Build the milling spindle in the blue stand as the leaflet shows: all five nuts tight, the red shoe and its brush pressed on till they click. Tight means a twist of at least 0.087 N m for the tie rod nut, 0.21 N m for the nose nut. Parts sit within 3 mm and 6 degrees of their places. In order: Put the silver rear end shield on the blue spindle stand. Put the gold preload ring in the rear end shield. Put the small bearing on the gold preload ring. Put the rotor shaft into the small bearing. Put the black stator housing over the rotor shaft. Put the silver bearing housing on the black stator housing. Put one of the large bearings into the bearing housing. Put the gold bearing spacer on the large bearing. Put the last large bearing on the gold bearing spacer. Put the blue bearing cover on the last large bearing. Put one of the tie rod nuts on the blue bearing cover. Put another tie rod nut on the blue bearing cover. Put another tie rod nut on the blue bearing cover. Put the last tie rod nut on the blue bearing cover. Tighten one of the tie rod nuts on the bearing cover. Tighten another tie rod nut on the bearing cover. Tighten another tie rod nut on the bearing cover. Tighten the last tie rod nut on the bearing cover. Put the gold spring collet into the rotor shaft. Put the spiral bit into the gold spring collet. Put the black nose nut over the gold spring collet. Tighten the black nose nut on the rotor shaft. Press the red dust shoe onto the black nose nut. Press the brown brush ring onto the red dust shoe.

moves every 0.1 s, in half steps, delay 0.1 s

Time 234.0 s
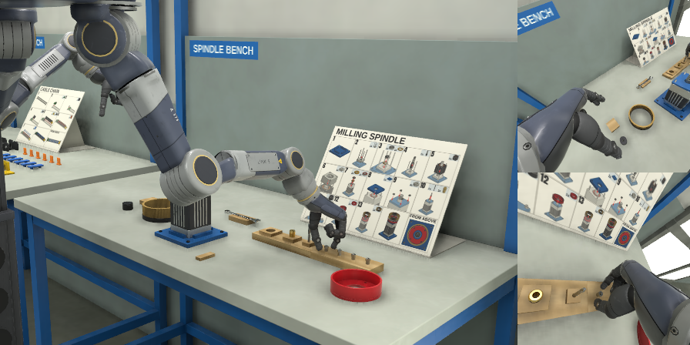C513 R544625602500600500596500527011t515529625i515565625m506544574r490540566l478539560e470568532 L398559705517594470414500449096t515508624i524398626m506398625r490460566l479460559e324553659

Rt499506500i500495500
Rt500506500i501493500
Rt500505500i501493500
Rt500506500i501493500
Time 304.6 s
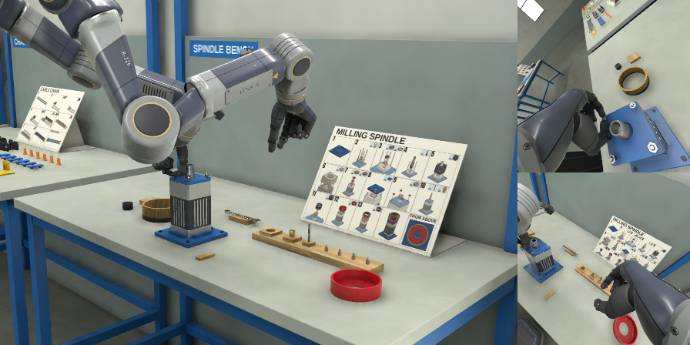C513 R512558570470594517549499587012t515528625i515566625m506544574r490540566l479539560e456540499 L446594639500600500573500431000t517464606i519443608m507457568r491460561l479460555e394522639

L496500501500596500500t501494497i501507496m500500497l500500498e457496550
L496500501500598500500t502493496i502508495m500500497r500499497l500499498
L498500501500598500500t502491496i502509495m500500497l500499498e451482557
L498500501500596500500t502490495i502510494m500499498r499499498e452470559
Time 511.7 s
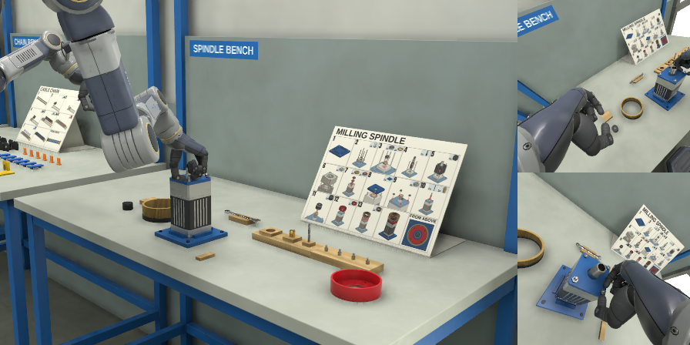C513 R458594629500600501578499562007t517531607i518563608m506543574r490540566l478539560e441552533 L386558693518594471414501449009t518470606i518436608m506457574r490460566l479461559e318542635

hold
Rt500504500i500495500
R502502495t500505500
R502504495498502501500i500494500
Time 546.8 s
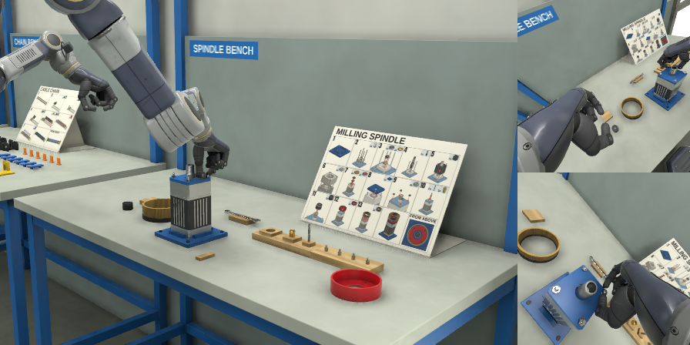C513 R469594640500600499528501596006t517532606i518562608m506544567r490540560l479539554e465540537 L386558693518594471414501449009t518470606i518436608m506457574r490460566l479461559e318541635

R501498497501418502500m500500506r500500504
R502498499503422501500t500504501i500495500m500500505r500500505l500500505
R500498500501424502500r500500504
R498496501501422502500i500495500
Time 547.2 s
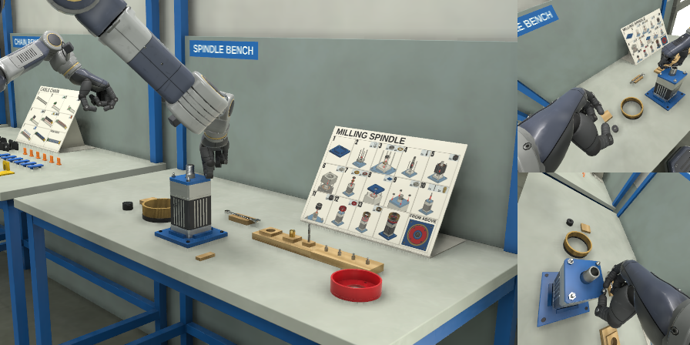C513 R469594640500600499469501595002t517535606i518560608m506543574r490540565l479539559e473531540 L386558693518594471414501449009t518470606i518436608m506457574r490460566l479461559e318541635

R497498499501414502500t500502500i500500499
R497498499501414502500t500498499i500498499
R497496499503444501500t501502497i501494497m500500498r500500498l500500498
Rt501506496i502490496m500500497r500500497l501500497
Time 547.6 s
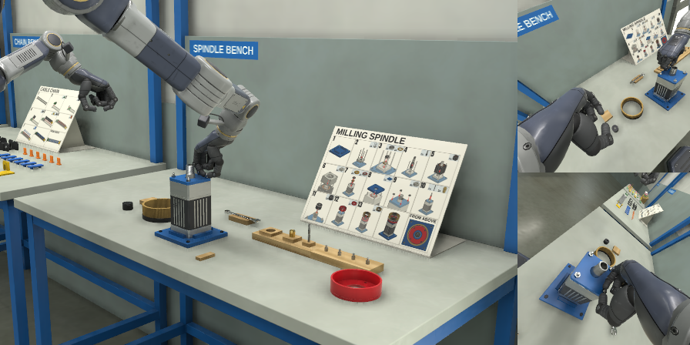C513 R469594641500600499424500565001t517535606i518558607m506543574r490540566l479539559e473525554 L386559693518594471414501449009t518470606i518436608m506457574r490460566l479461559e318541635

Rt501508495i502491495m500500497
R500498496500500500500t501508497i502492497m500500497r500500497l501501497
Rt500505498i500495498m500500497r500500497
Ri500494497m500500497l500500498
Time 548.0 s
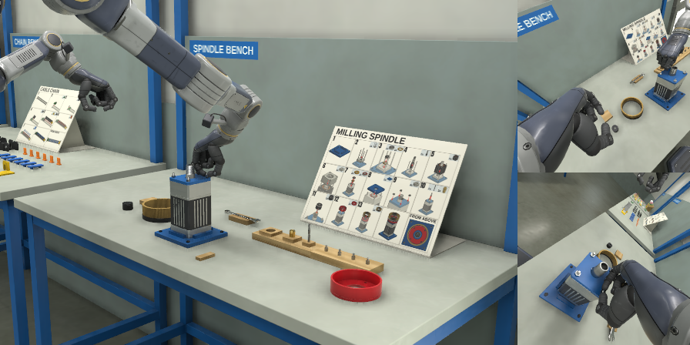C513 R469594641499600500423500564000t518536606i520556608m506543570r490540563l479540556e473525554 L386558693518594471414501449009t518470606i518436608m506457574r490460566l479461559e318542635

R500500496500506500500t501507497i501493496m500500497r500500497l500500498
R502502495499538498500t501504498i501495497m500500497l500500498e509512462
R502502493499570498500i501496498m500500497r500501497l500501498
R501502491500582500500m500500497r500501497l500501498
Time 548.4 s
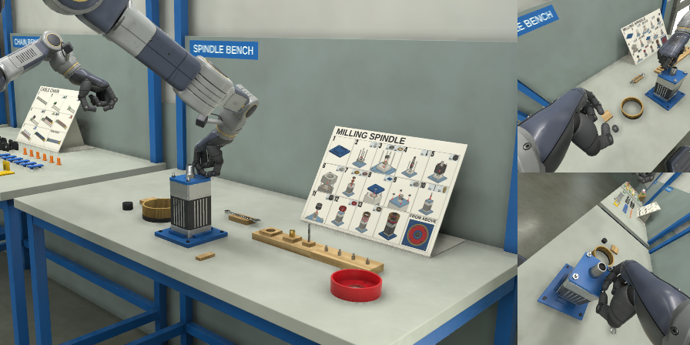C513 R469594641500600499443501582000t517536606i519556608m506544566r490540559l479540553e475528546 L386559693518594471414501449009t518470606i518436608m506457574r490460566l479461559e318542635

R500502494500582500500t501505498i501494497e479542444
R500500494500580500500t501505498i501492496m500501498r499501498l500501499
R498500494502580499500t501506497i501491495l500501499
R498500494502582499500t502507497m500501499r500501499
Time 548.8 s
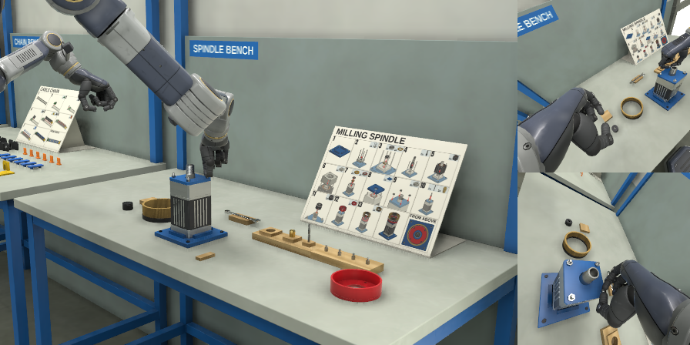C513 R469594640500600499499501600000t517537605i518556608m506544563r490542557l478541551e470536537 L386558693518594471414501449009t518470606i518436608m506457574r490460566l479461559e318542635

R498500494500586500500i502490494r500502499
R499498496499588498500
R499498496499590498500
R499498496501572497500t501504498i501495497r500499500
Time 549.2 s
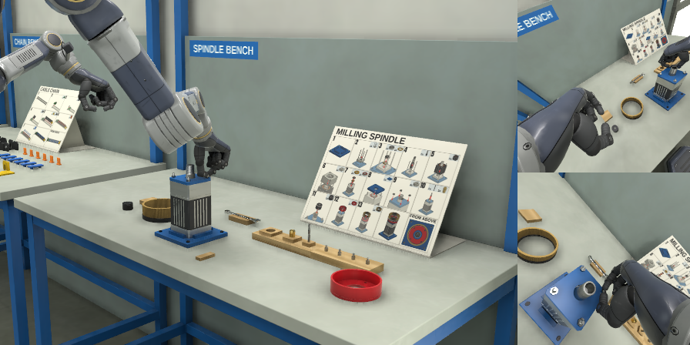C513 R469594640499600499560502580000t517537605i519556608m506545563r490543556l478542551e458544540 L386558693518594471414501449009t518470606i518436608m506457574r490460566l479461559e318542635

R499498496501540497500t500500499i500500499
Rt500498500i500502500
R499498496500500500500t500497500i500503500
R499498496500482500500t500496501i499504500e512494491
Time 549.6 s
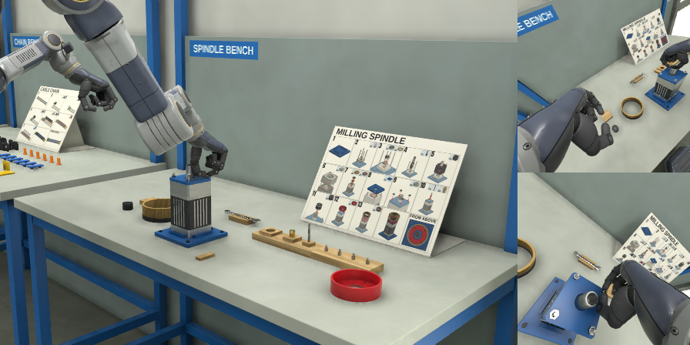C513 R469594640499600499573501569002t517535605i518558608m506545563r490542556l478542551e456545542 L386558693518594471414501449009t518470606i518436608m506457574r490460566l479461559e318542635

R501498497500458500500t500498500
R502498499500436500500t500499500i499503500m500500501r500500501
R501500497501420502500i500502500m500499505r500499502l500499501e544476475
R501500497503412501500t501499501m500500506r500499506l501498505
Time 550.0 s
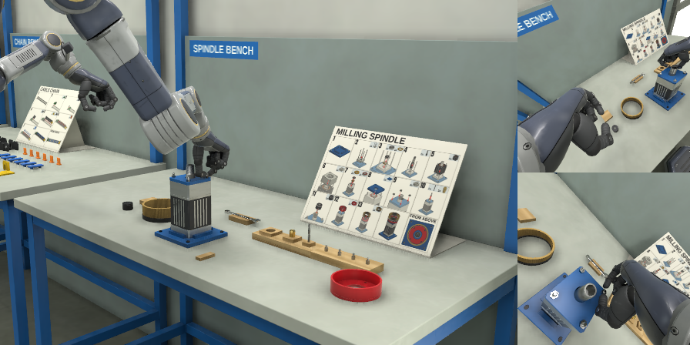C513 R468594640500600499536502593006t517533605i518562608m506544564r490542557l478541551e462542537 L386558693518594471414501449009t518470606i518436608m506457574r490460566l479461559e318542635

R502498499503414501500m500500506r500499504l500499504
R502498499501418502500t500504501i500495500m500500507r500499508l501499507
R502498499501420502500
R500498500501420502500i501495500
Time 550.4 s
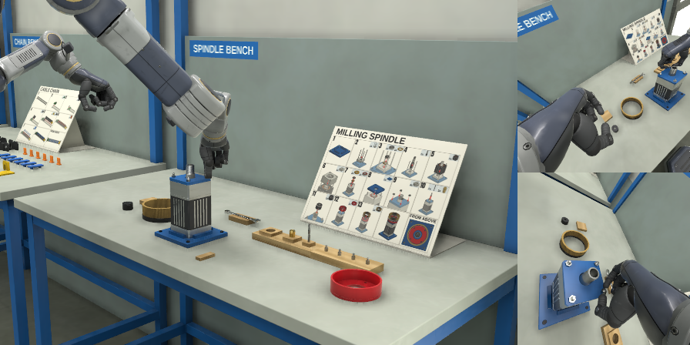C513 R469594640500600499475501597002t517535606i518560608m506544573r490540565l479539558e473532539 L387558693518594471414501449009t518470606i518436608m506457574r490460566l479461559e318542635

R497498499501416502500t500502500i500500499
R496498500501412502500t500498500i500499499
R496498500503436501500t501500499i501495498r500500499
R496496500503468501500t501504497i502491496m500500497r500500497l500500497
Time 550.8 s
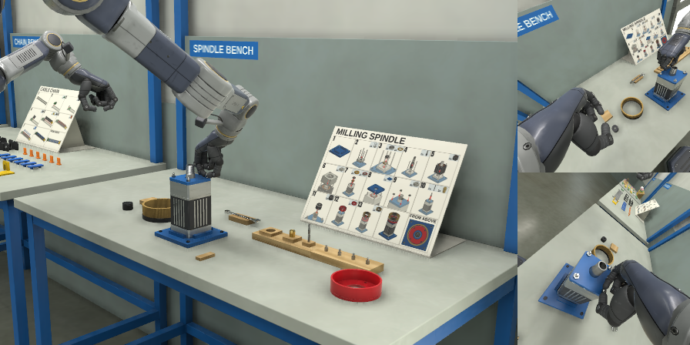C513 R469594641500600499426500567002t517535606i518558608m506544574r490540566l479539559e473526553 L386558693518594471414501449009t518470606i518436608m506457574r490460566l479461559e318542635

R499498496500492500500t501508495i502490495
R500498496500506500500m500500497r500500497
R500500494500526500500t501510495i502491495m500500497r500500497l501500498
R500500494500548500500m500500497r500500497l501501498e506518453
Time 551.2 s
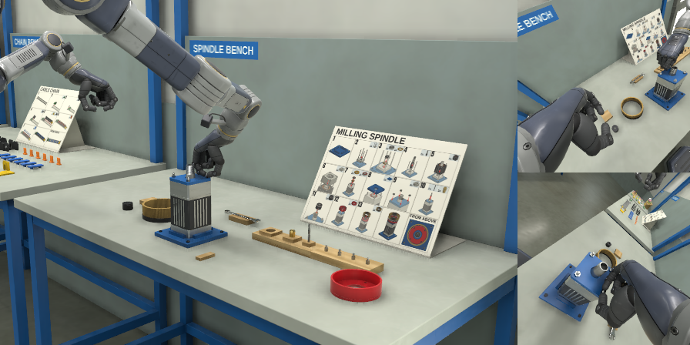C513 R469594641500600499426500568000t518535606i519557607m507544571r490540563l479539557e473526554 L386558693518594471414501449009t518470606i518436608m506457574r490460566l479461559e318542635

R502500493499566498500m500500497r500500497l501501498
R500500494499576498500i500491495m500500497r500500497l500500498
R500498494500580500500
R498498494502578499500t503508496m500500497r500501497l500500498
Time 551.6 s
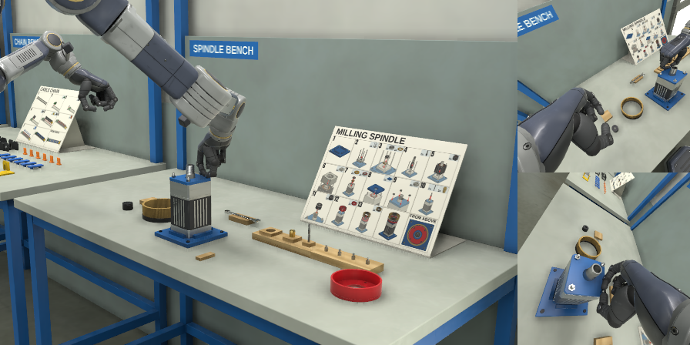C513 R469594640500600498475501597000t517537605i521556607m507544566r490540559l479540554e473532539 L386558693518594471414501449009t518470606i518436608m506457574r490460566l479461559e318542635

R498498494502576499500
R499498496502580499500
R499498496500584500500i500490495m500501498r499501499l500501499
R497498497499588498500
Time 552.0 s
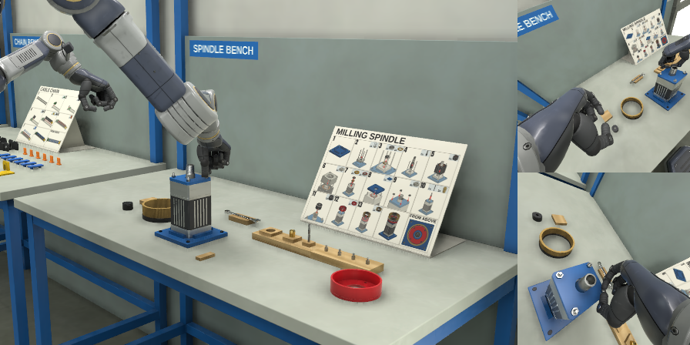C513 R469594640499600499534501594000t517537605i521556608m507544564r490541557l479540552e464540536 L386558693518594471414501449009t518470606i518436608m506457574r490460566l479461559e318542635

R497498497499590498500t503507497e456522538
R497498497501566497500t501503499i499496498m500500501
R499500496501532497500t500499500i500501500m500499501r501499500l500499501
R499500496t500498500i500502500
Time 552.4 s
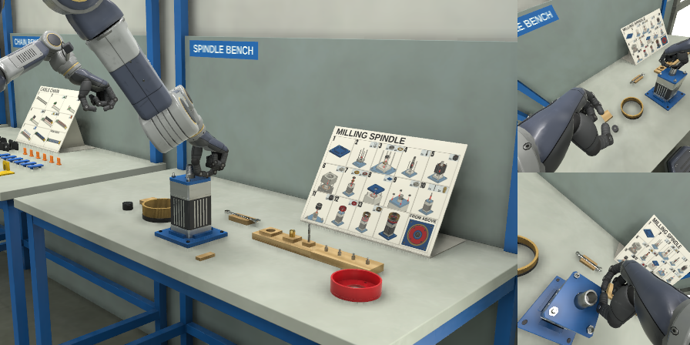C513 R469594640499600500573501569000t517537605i521556608m507545564r490541557l478541552e458543542 L386558693518594471414501449009t518470606i518436608m506457574r490460566l479461559e318542635

R499498496500496500500t500496501i500503499
R499498498500474500500t500496501i500504499
R501498497500452500500t500498500
R501498497500430500500i500503500m500500502r500500501l501500501e538482471
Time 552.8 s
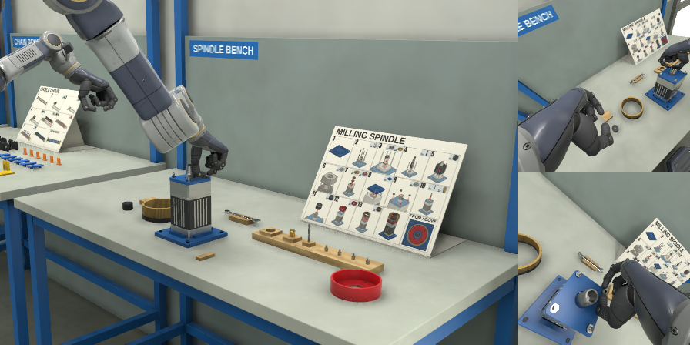C513 R468594640499600499559501581005t517533606i521561607m507544564r491541557l478540553e459543539 L386558693518594471414501449009t518470606i518436608m506457574r490460566l479461559e318542635

R502498499503414501500t500499500i498502500m500499506r499500504l500500503
R504500499503412501500m500499507r500499504
R502498499501418502500t501499501m500500506r499500506l500499502
R502498499500422500500i499500500m500500504r500500504l500500502
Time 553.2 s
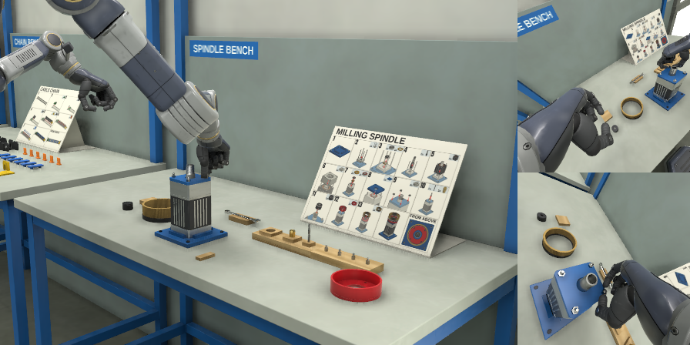C513 R469594640500600499500501600006t517532606i519563607m507543571r490540561l478540555e471535537 L386558693518594471414501449009t518470606i518436608m506457574r490460566l479461559e318542635

R500498500501424502500i499500500m500500503r500501503
R500498500501424502500r500500502l500500502
R497496499501416502500r500500502
R496496500501410502500l500500502
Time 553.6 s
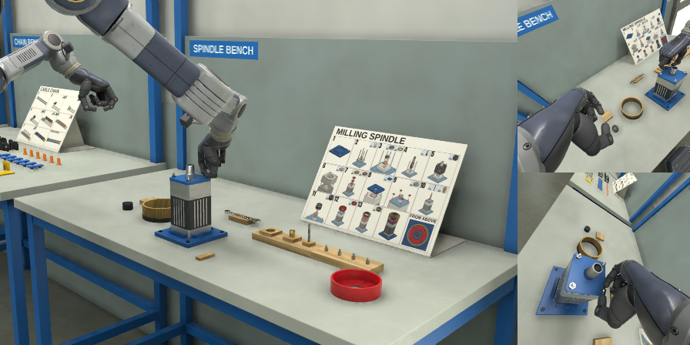C513 R469594640500600498444502583006t518532606i518563607m507543574r490540565l478540558e475528546 L386558693518594471414501449009t518470606i518436608m506457574r490460566l479461559e318542635

R496496501503436501500l501500501
R497496499503474501500l501500501
R499498496
Rl500499501
